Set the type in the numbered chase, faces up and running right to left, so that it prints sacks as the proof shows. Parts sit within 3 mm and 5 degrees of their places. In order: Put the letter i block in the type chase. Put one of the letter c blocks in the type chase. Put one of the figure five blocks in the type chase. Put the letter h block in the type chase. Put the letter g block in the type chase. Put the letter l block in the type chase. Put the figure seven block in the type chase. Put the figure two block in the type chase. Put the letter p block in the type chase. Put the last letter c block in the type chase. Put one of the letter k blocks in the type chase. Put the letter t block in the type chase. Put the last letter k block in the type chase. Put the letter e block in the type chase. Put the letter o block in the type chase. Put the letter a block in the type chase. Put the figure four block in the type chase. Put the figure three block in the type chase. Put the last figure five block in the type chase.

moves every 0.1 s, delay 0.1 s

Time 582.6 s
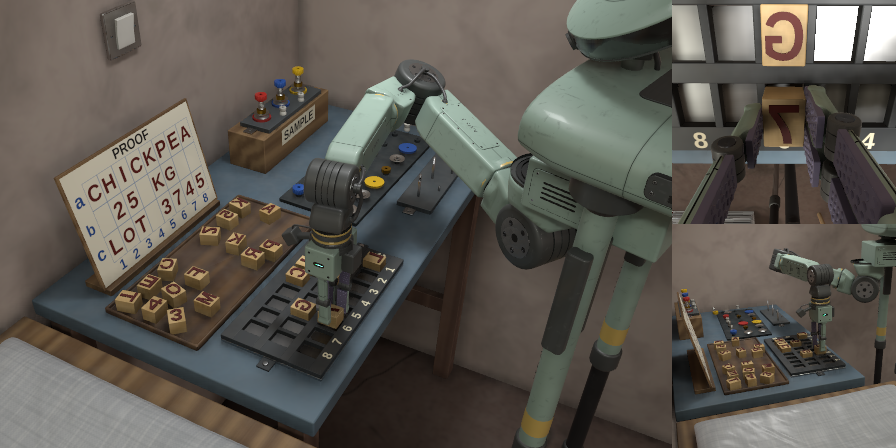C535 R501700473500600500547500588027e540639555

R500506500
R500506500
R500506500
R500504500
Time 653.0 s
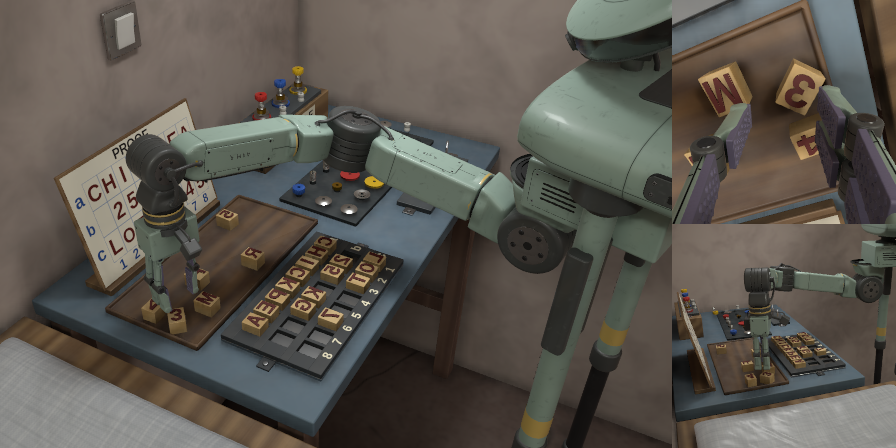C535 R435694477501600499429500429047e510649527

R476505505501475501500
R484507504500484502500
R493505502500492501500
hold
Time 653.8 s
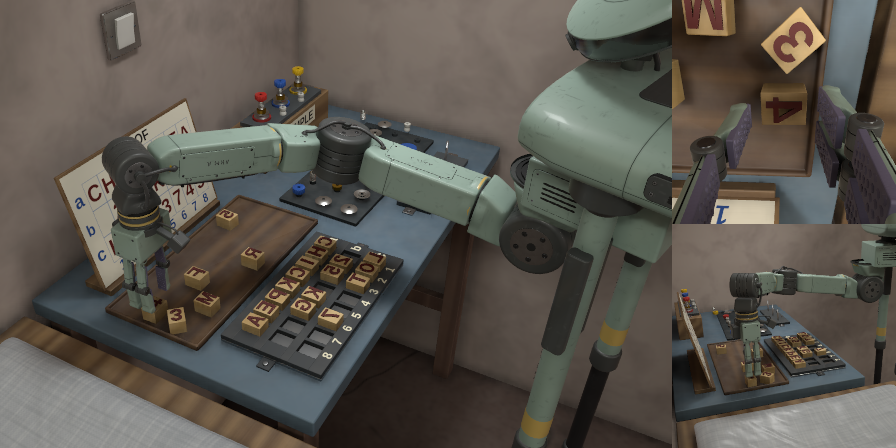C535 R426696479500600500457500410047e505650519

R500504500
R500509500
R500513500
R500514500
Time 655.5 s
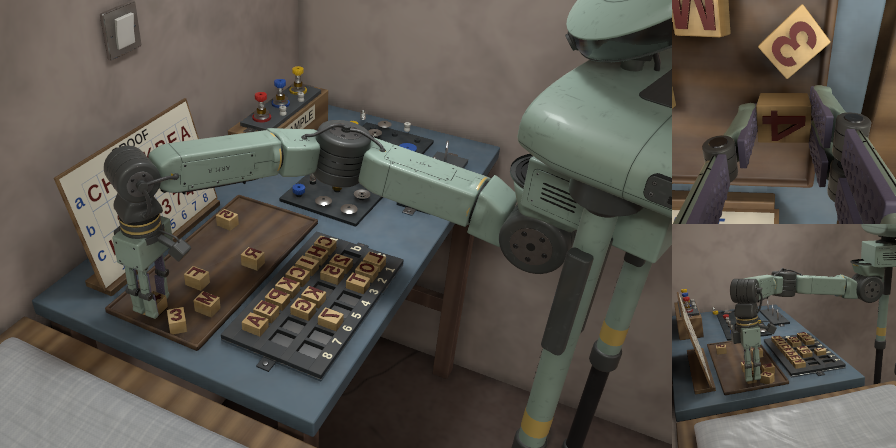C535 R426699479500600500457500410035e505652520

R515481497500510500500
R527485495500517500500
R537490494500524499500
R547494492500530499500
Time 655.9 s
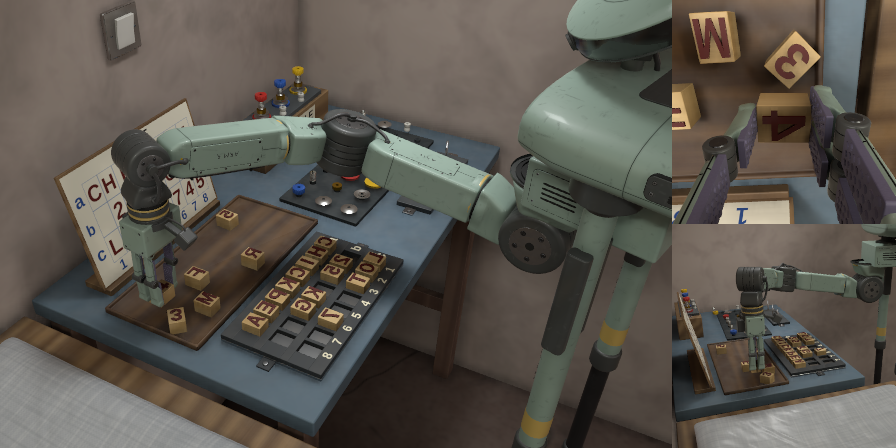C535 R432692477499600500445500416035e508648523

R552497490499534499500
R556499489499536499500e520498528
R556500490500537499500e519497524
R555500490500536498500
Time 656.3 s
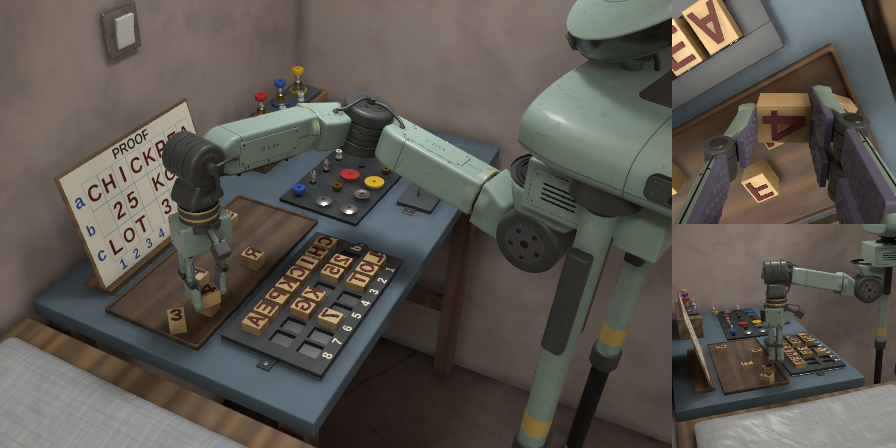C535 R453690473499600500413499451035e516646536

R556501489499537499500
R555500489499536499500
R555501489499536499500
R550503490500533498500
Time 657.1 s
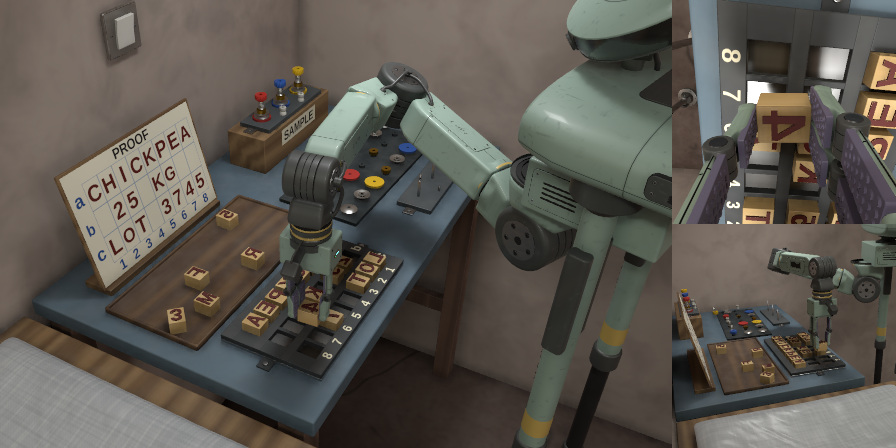C535 R494693465499600500409499541035e531637547

R503515499
R500512499
R500508500500500500500
R500504500
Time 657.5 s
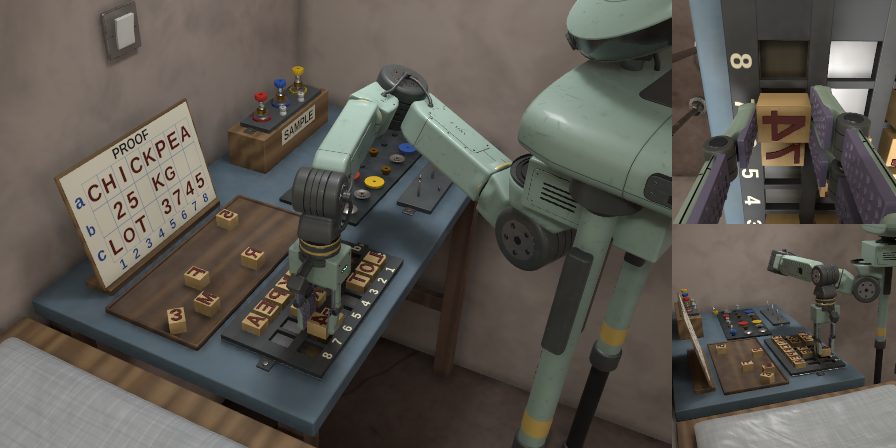C535 R497699464500600500411500546035e531639548

hold
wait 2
R500500500
R500501500500501500500
R500504500
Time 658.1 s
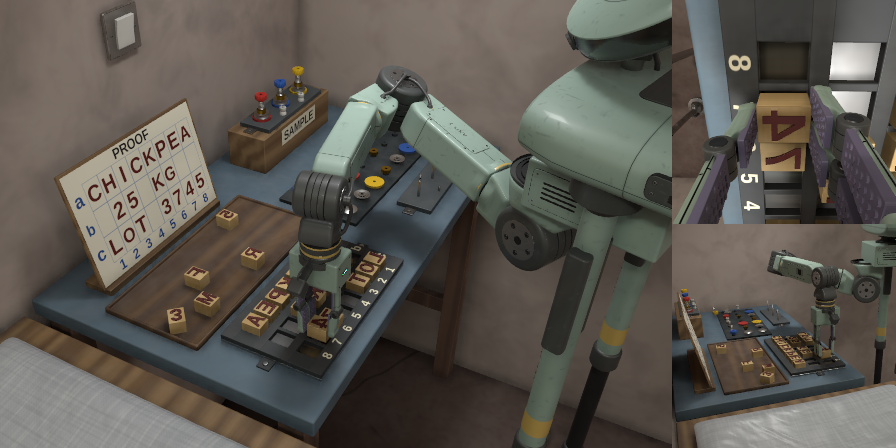C535 R497700464500600500412500547035e531639548

R500506500
R500506500
R500506500
R500504500
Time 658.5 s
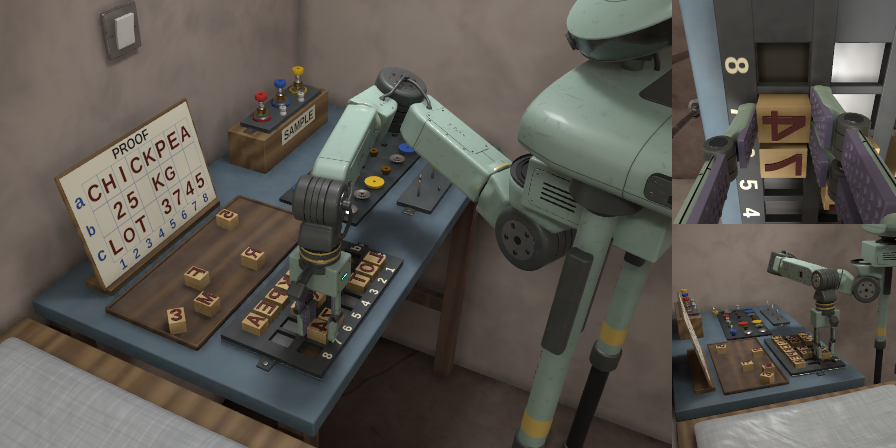C535 R497702464500600500412500547035e531640548

R500503500500500500510
R500501500500500500505
hold
hold
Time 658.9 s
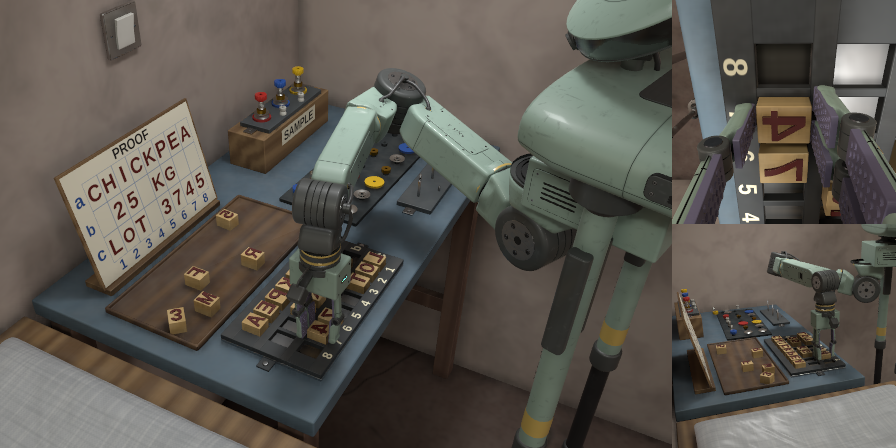C535 R497703464500600500412500547041e530641548

hold
R500497500
R500493500
R500489500
R499486500500499500500
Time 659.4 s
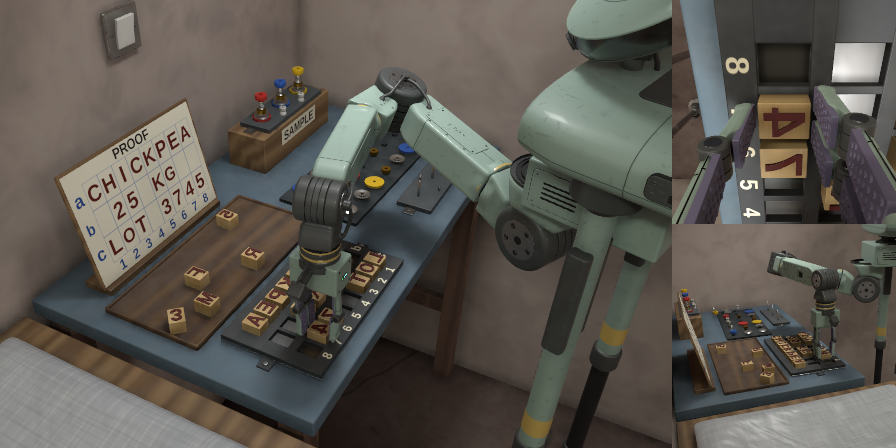C535 R497701464500600500412500547041e531640548

R495484501500494500500
R489485501500488500506
R480489502500479500500
R473494503500470500500
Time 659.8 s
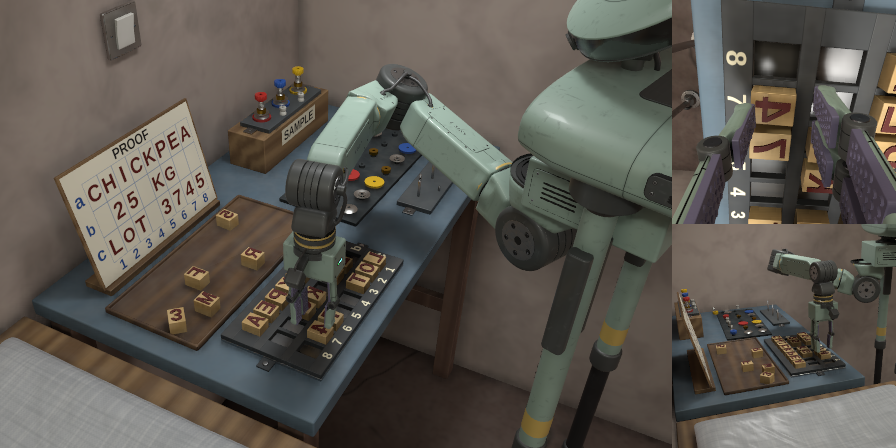C535 R494695465500600500407500536043e531638548

R466497504500463500500
R461499504500458500500
R458500504500455500500
R458500505500454501500
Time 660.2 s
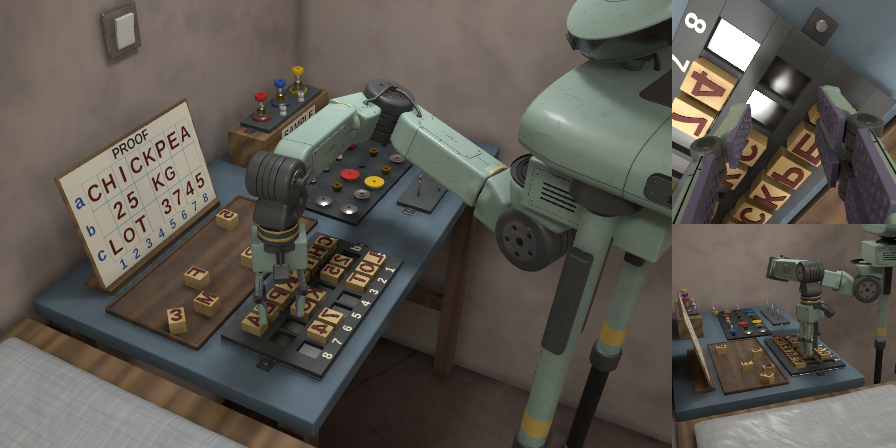C535 R479694467501600500402501482047e525644545

R459500505500454501500
R460500504500455501500
R459500504500454501500e487496483
R459501504500455501500e488492482
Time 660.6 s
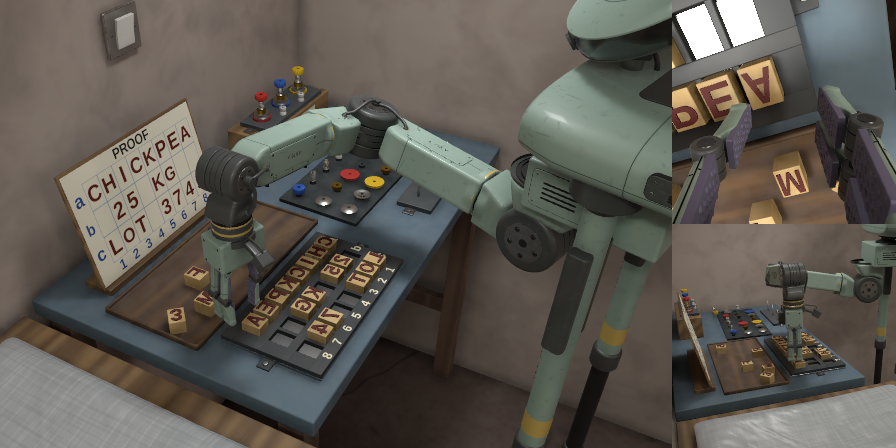C535 R462694469501600499434500425047e518649539

R458500505500455502500e486499481
R460500504500456502500
R463502504500459501500
R469503503500465501500
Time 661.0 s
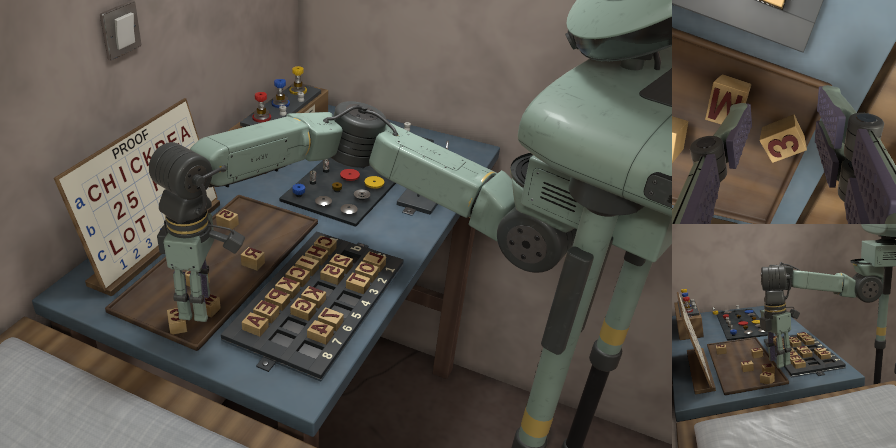C535 R444694471501600499492500400047e512649530

R477505502500474501500
R485506501500483501500
R492505501500491501500
hold
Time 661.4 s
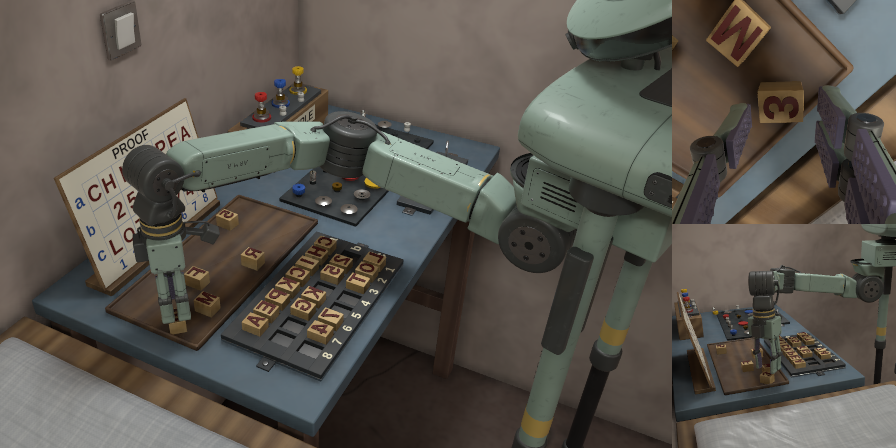C535 R436696472501600499526499404047e508650524

hold
hold
R500504500
R500509500
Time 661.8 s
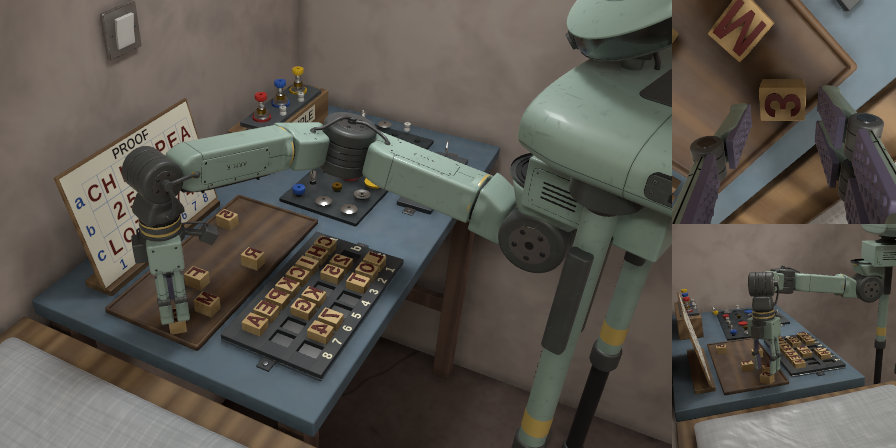C535 R435696472500600499527499404047e508651524

R500513500
R500514500
R500512500
R500508500500500500483
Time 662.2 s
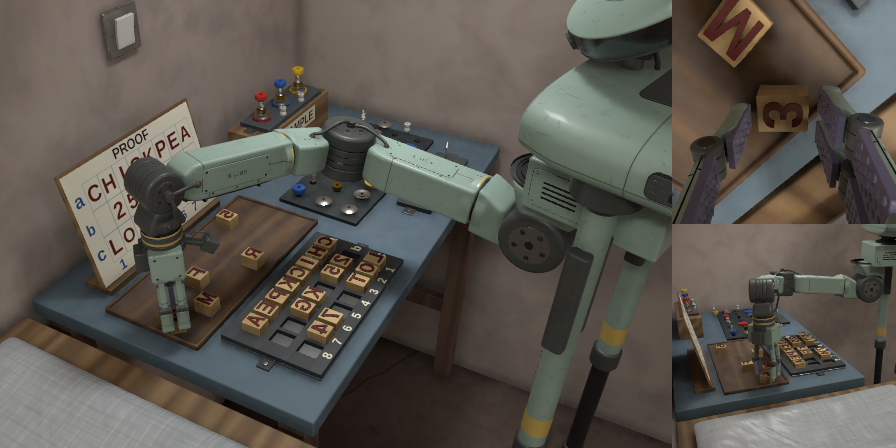C535 R435702472500600500527500404047e508653525

hold
hold
hold
hold
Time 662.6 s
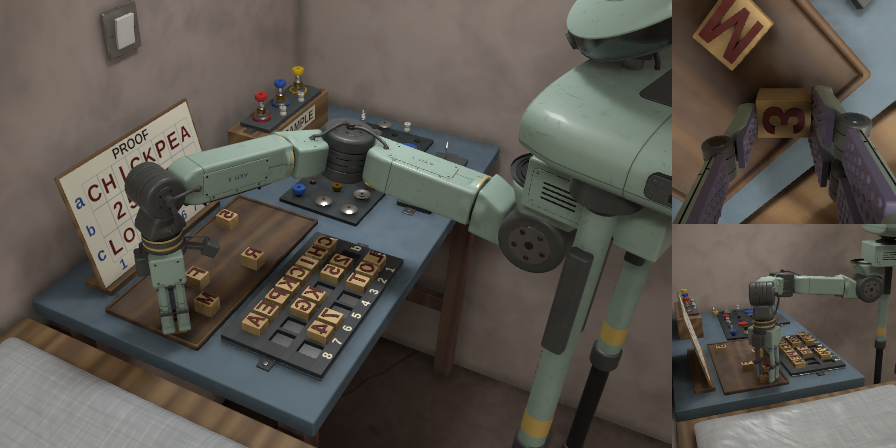C535 R435703472500600500527500404036e508654525

hold
R500499500500500500493
R500495500
R500490500
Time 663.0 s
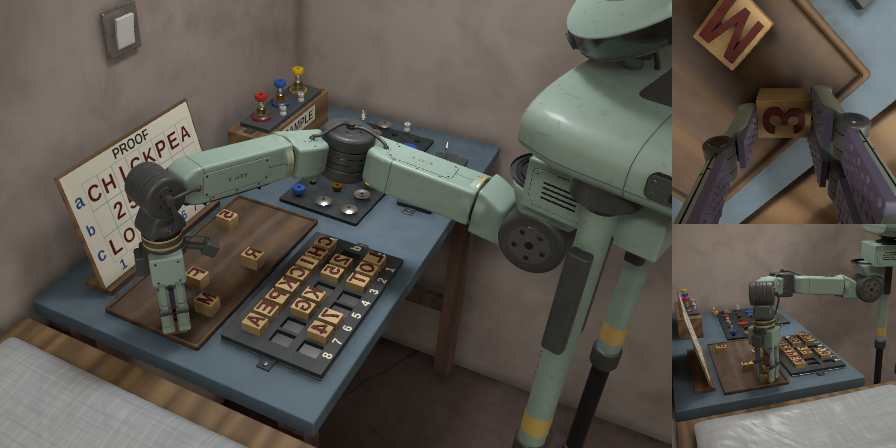C535 R435703472500600500527500404035e508654525

R500485500
R501482500500501500500
R506481501500506500500
R513482502500512500500
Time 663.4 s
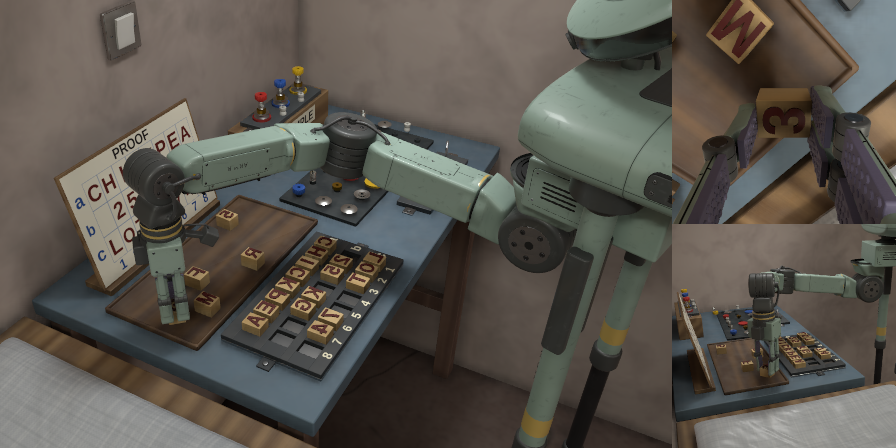C535 R436696472500600500526500403035e508651524

R522486503500521500500
R531491505500529500500
R539495506500538499500
R545497507500543499500
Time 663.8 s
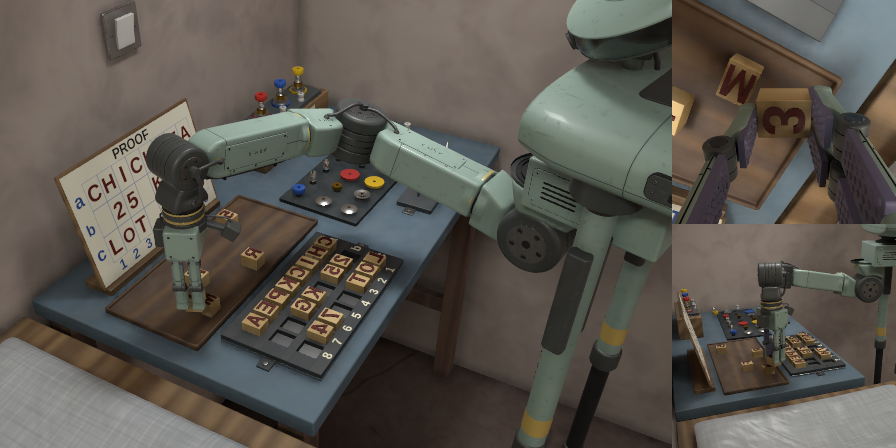C535 R446691473499600500492500400035e512647531

R547499507500545499500
R547500507500545499500
R546500506499545499500
R548500506499546499500
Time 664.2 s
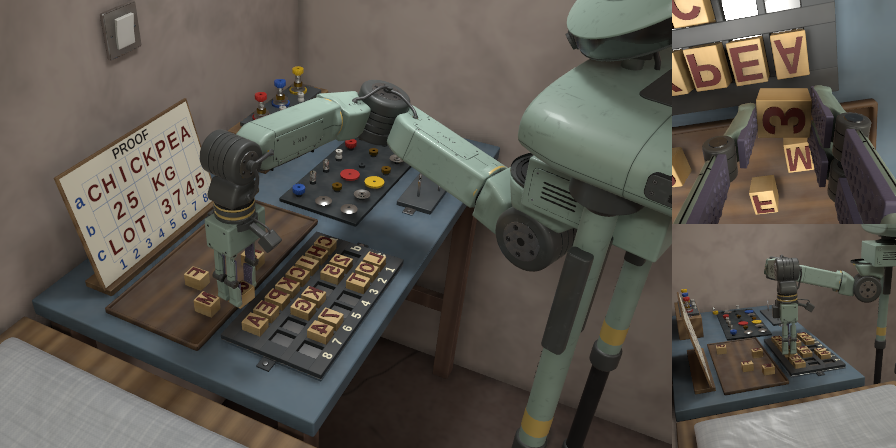C535 R466691476499600501433500426035e523644542

R547500507499545499500
R547500507500545499500
R548500507500546498500
R547501507499545499500
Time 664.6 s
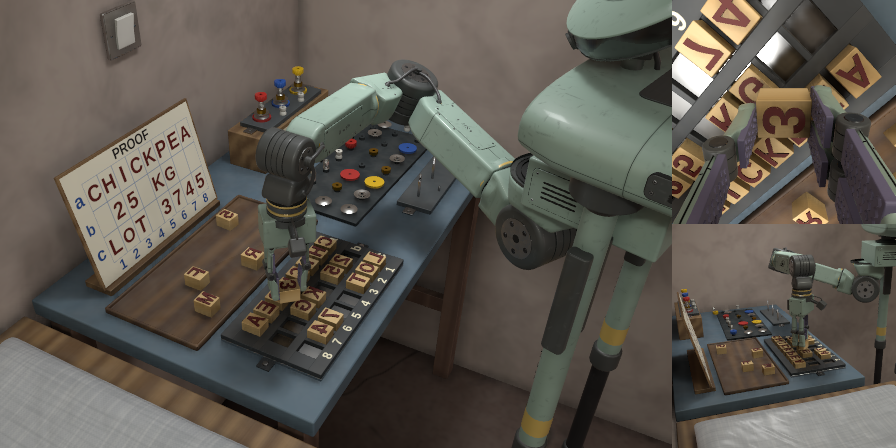C535 R486691478499600501401499483035e536638551

R541503506499540499500
R536505505500535499500e524497512
R527509503500526499500e512512511
R517513502500517499500e506514509
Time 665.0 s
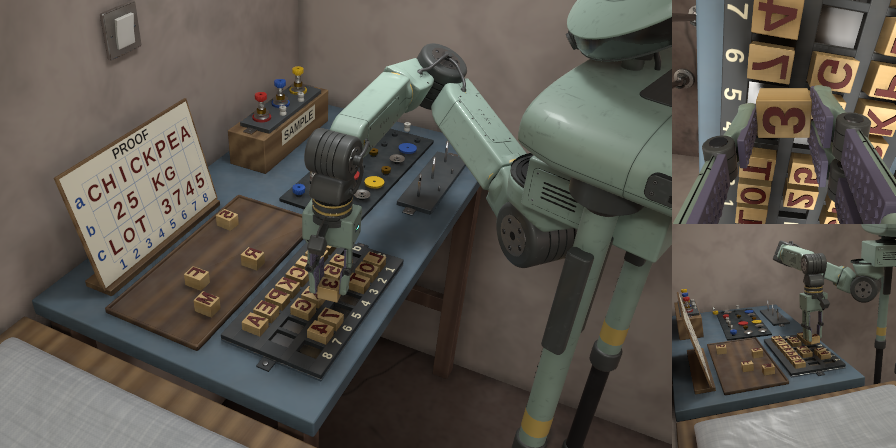C535 R503692481499600500407499537035e549632557

R508515501500509499500
R503514500
R500512500
R499508500
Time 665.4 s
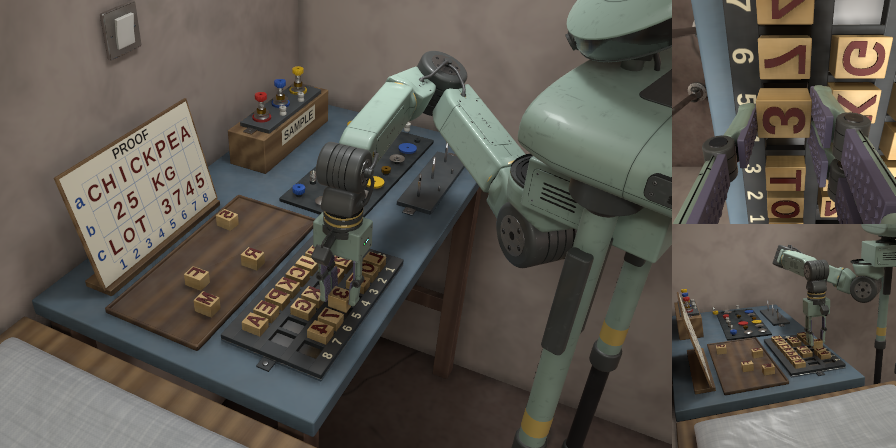C535 R506698481500600500412500548035e550637559

R500504500
hold
hold
R500501501
R500502501
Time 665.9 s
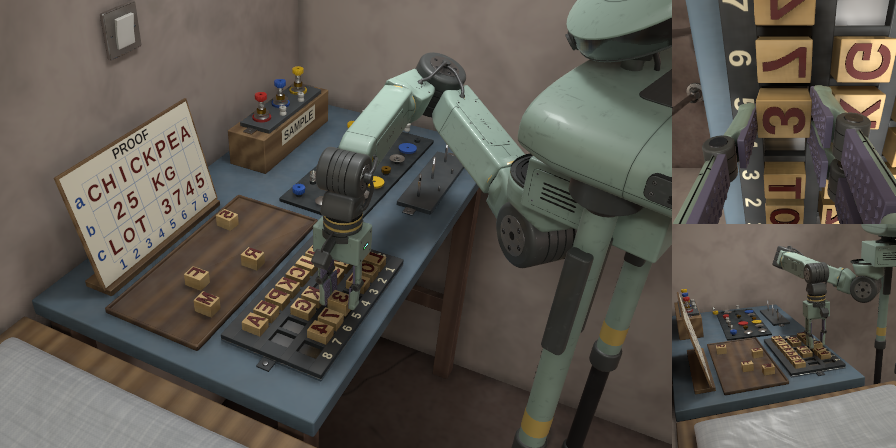C535 R506700481500600500412500547035e550638560

R500504500
R500506500
R500507500
R500506500
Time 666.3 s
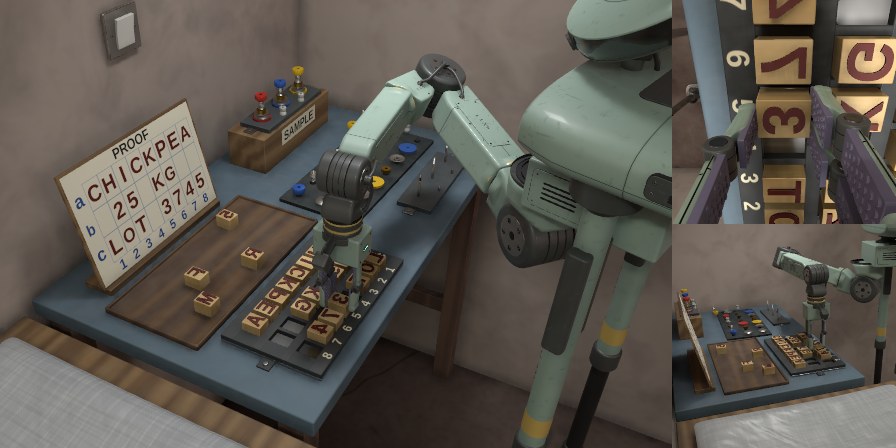C535 R506701481500600500412500547035e550638560

R500504500
R500503500500499501510
R500502500500499500505
R500501500500500500500
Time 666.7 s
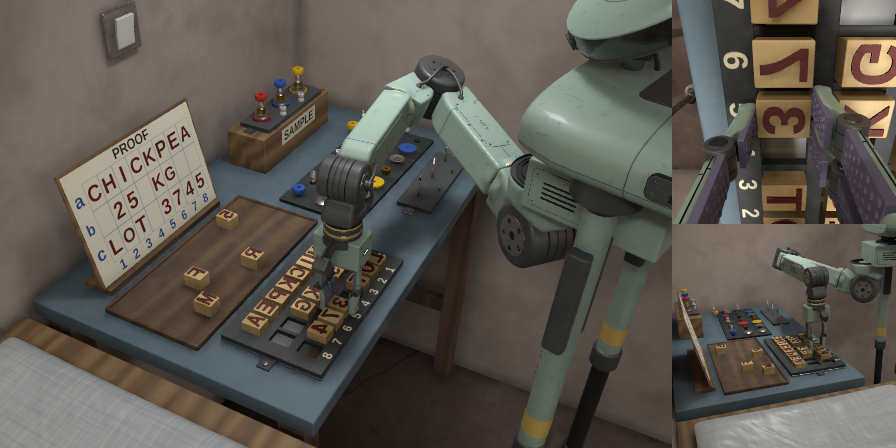C535 R506703481500600500412500547036e550639560

hold
R500499500
R500497500
R500493500
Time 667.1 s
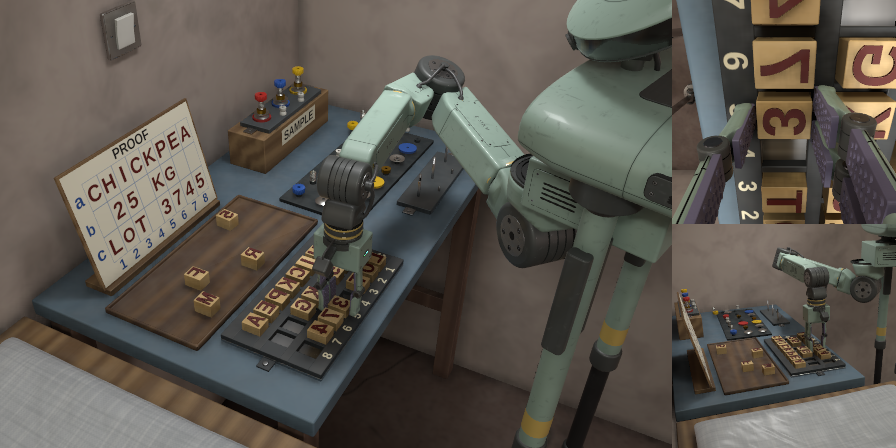C535 R506703481500600500412500547041e550639560

R500489500
R499486501
R495485505
R490485512500500500506
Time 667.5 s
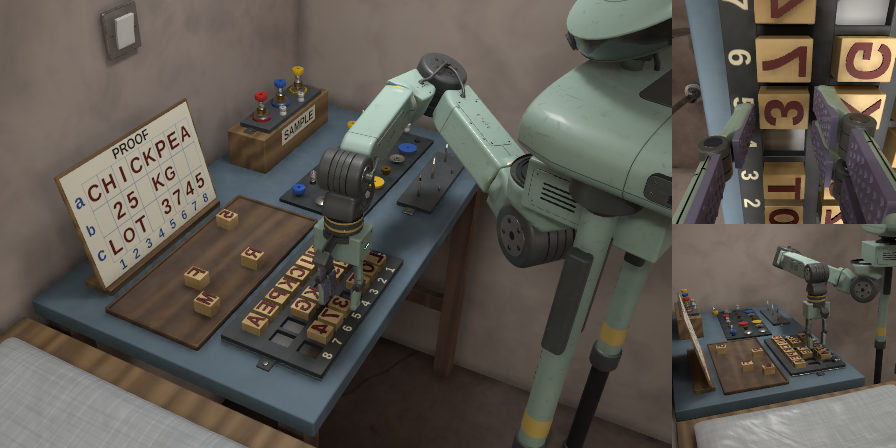C535 R506699481500600500412500547041e550637560

R482489521500501500500
R474493529
R467497536500502500500
R463498541
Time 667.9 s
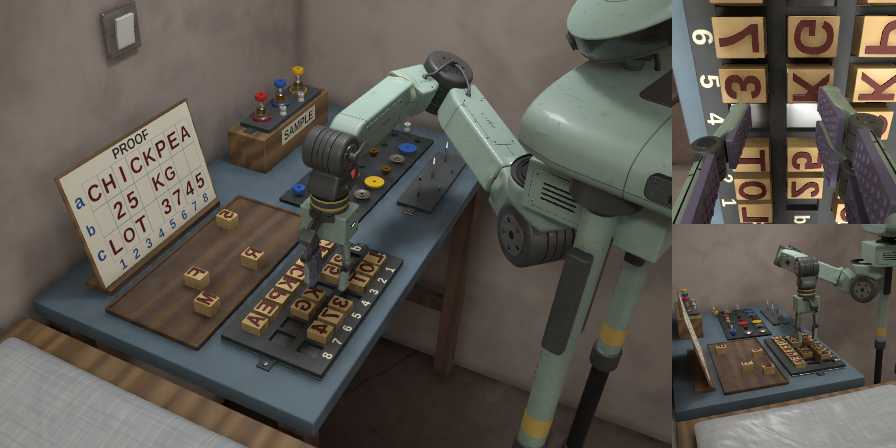C535 R499694489500600500412500548047e554638561

R462499543500502500500
R461500543
R462501542501502500500
R462500543
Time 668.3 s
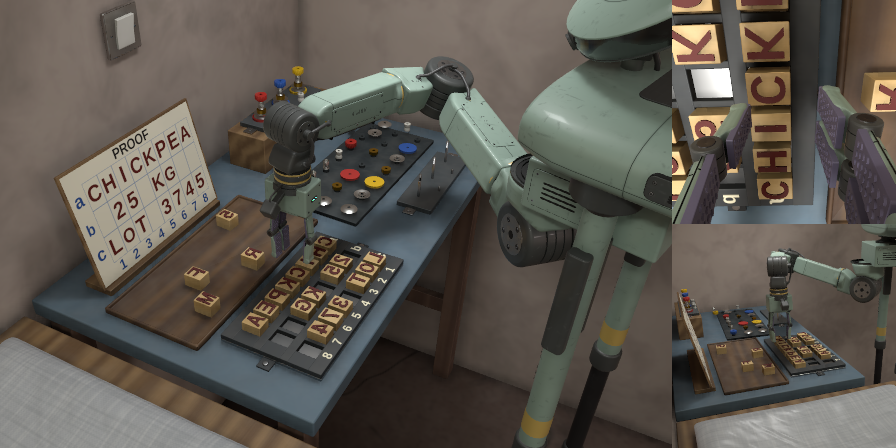C535 R483694507500600499413501550047e554641562

R461500544501501501500
R460500544501502501500
R460501543
R461501542501502501500
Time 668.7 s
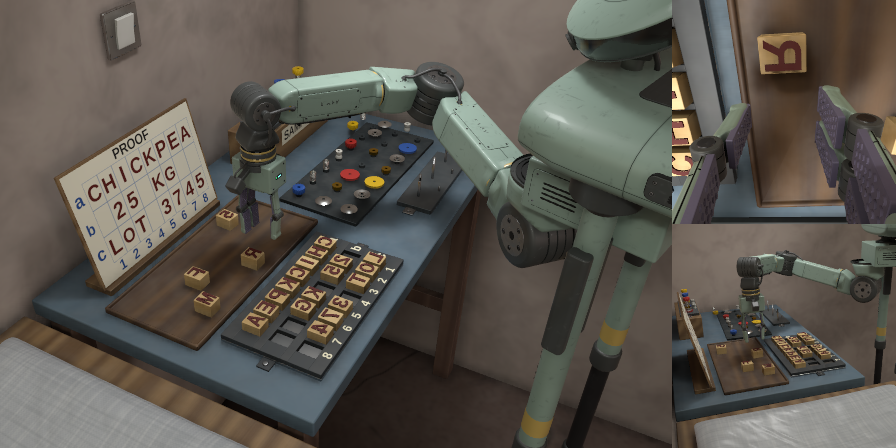C535 R467694526501600499415501552047e549643561

R465502538
R469503534501501501500
R477506524
R485507515501501501500
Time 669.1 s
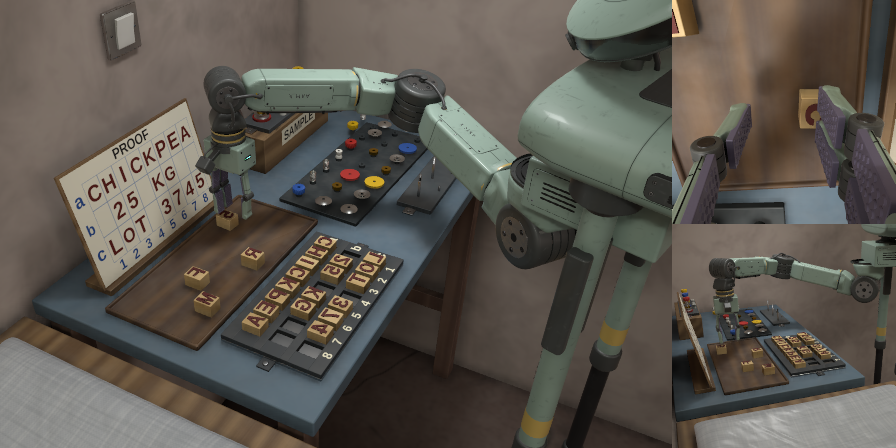C535 R453694543501600499416501554047e541645557

R492504507
R497501502
hold
hold
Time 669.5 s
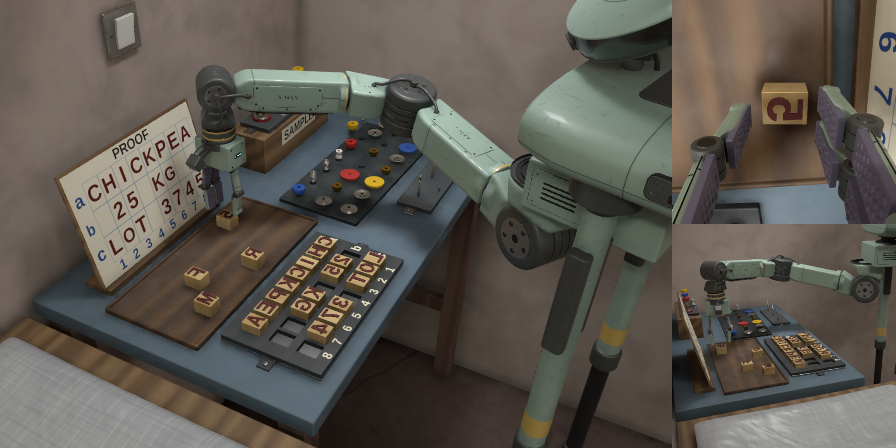C535 R449696547500600500416500555047e538646555

R499505500
R499509500
R499513500
R500513500
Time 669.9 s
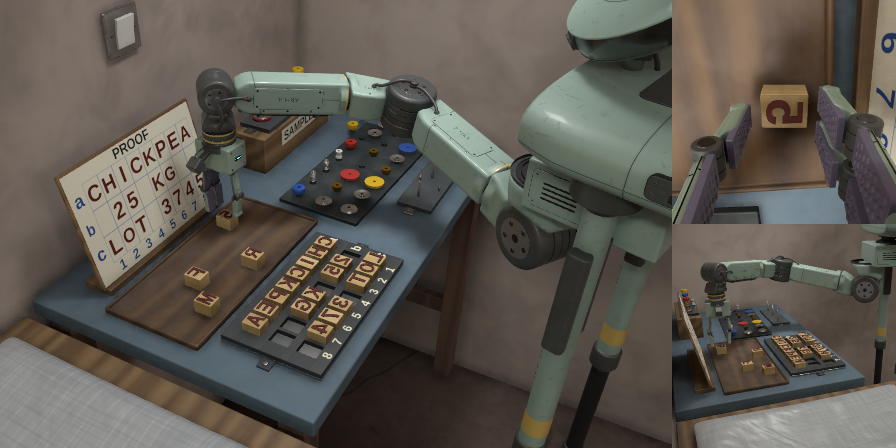C535 R448698547500600500416500555047e538647556

R500512500
R500508500
hold
hold
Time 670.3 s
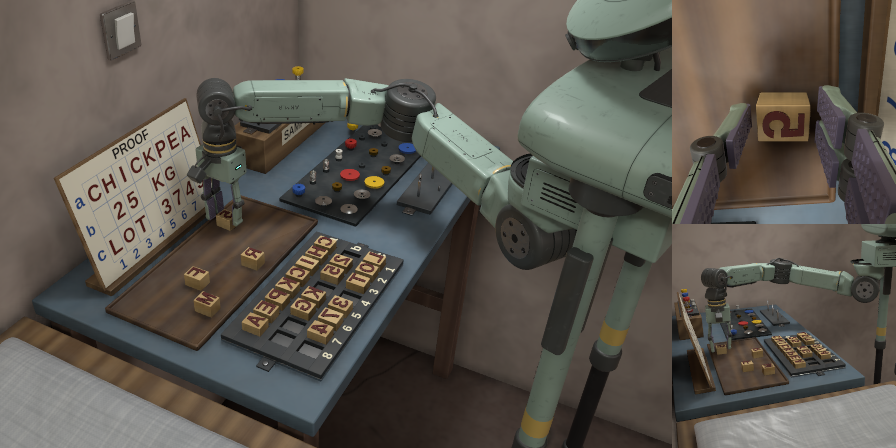C535 R448703547500600500416500555047e538649556

R500500500500500500483
hold
hold
hold
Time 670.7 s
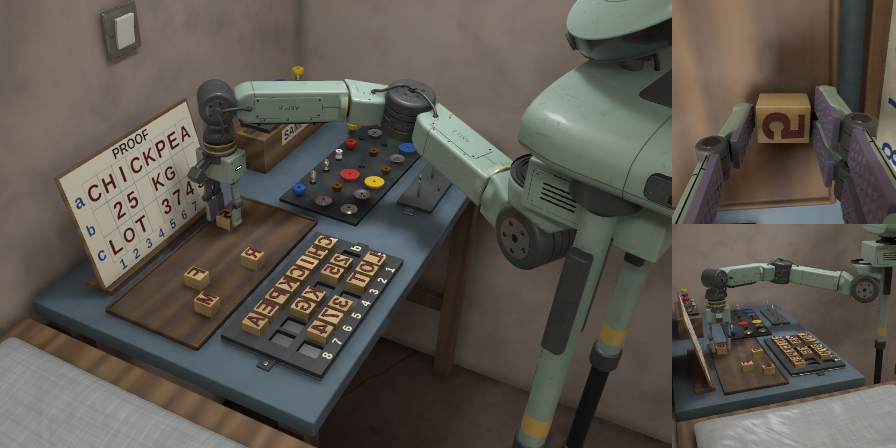C535 R448703547500600500416500555039e538649556

hold
hold
R500499500500500500493
R500495500
R500490499
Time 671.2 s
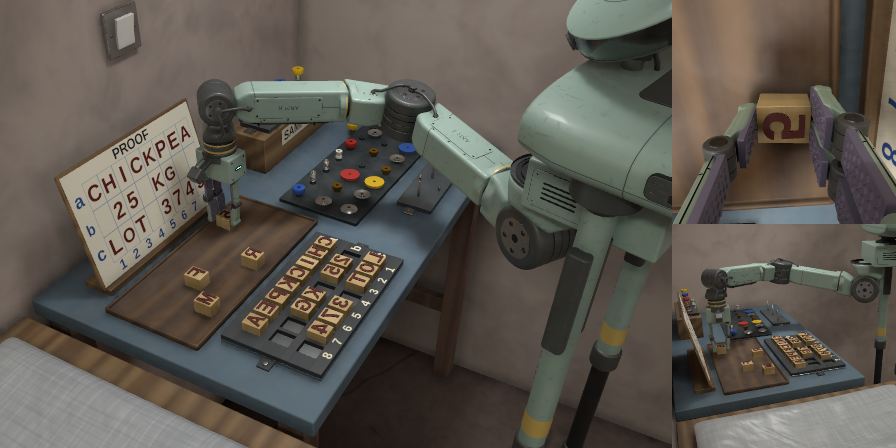C535 R448703547500600500416500555035e538649556

R500485499
R500483499
R503481494
R507481487
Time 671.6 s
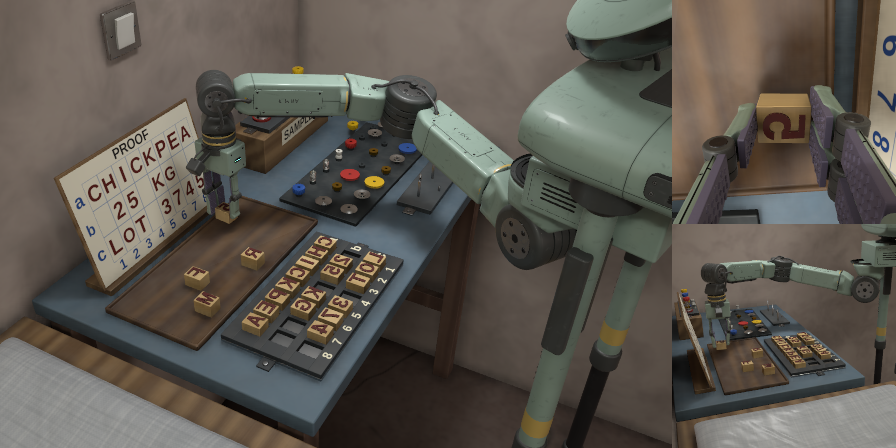C535 R448697546500600500416500555035e538647555

R513484475500499500500
R518491465
R523495455500498500500
R526497450
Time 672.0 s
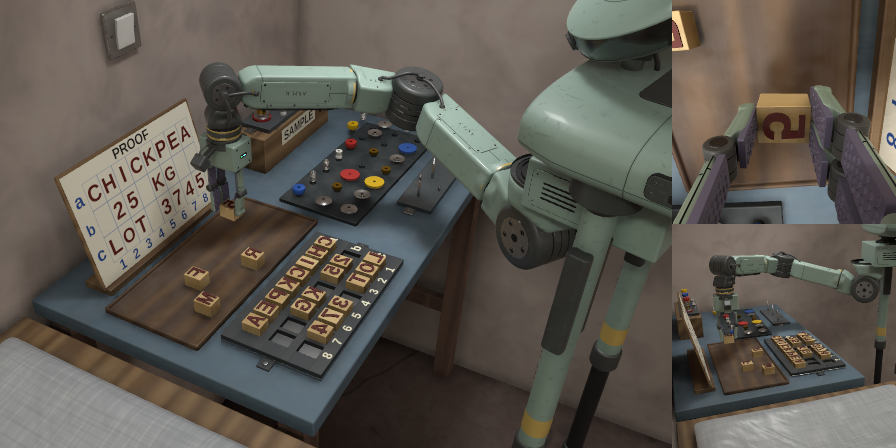C535 R453691537499600501416499554035e541643556

R526499447499499499500
R526500447499499499500e500499500
R527500447499498499500
R526500448
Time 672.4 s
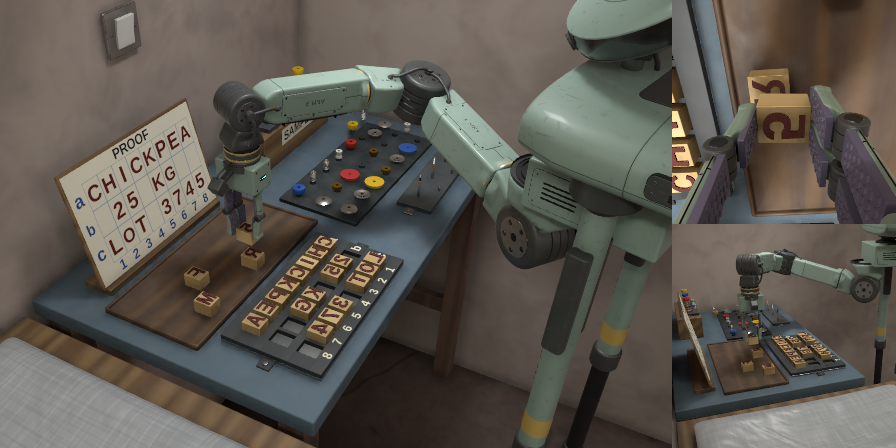C535 R464690515500600501415499552035e543640557

R527500446499499499500
R526500447499498500500
R526500447499498500500
R526500448
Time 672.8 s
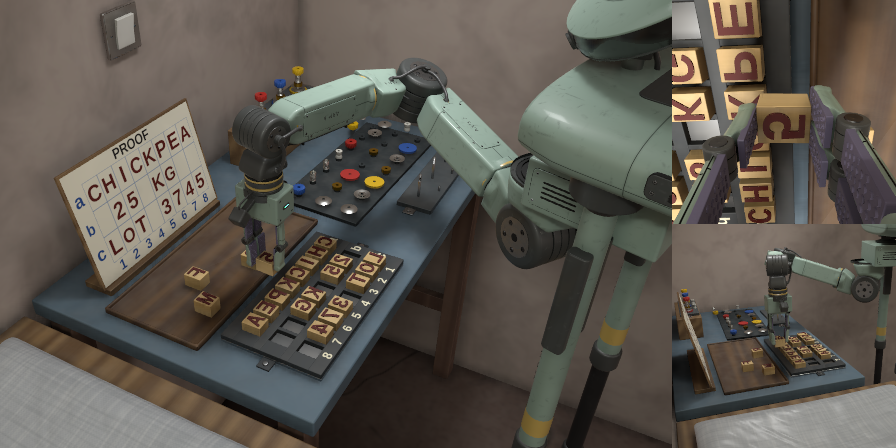C535 R475690493499600501413499550035e540638554

R527500447500499499500
R526501447500498499500
R523503452499498500500
R520505459
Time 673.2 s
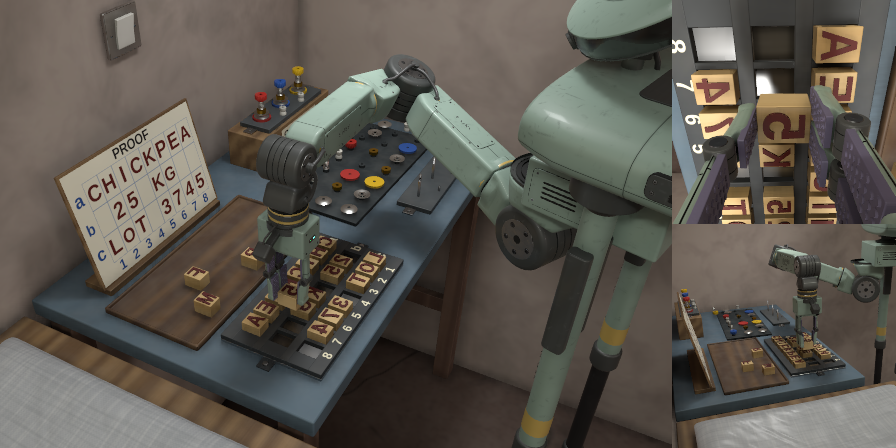C535 R486691471500600501412499548035e532634547

R515509470499499500500
R510513481
R505516490
R501515497
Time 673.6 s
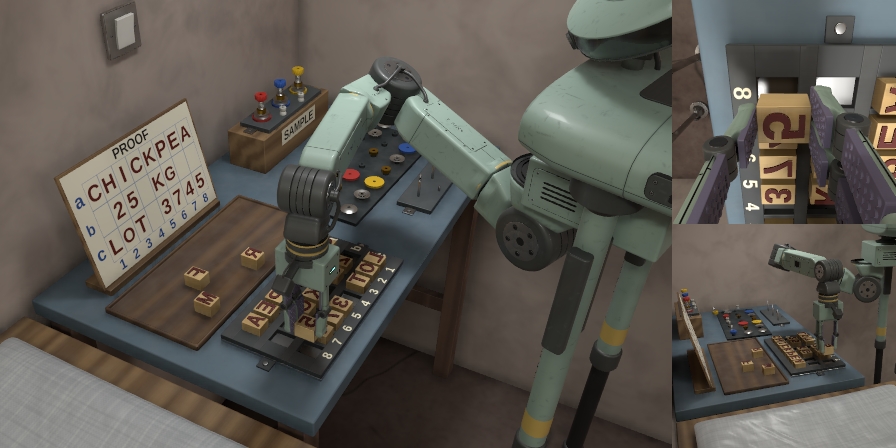C535 R492694457500600500412500547035e526633541

R500512500
R500508500
R500504500
hold
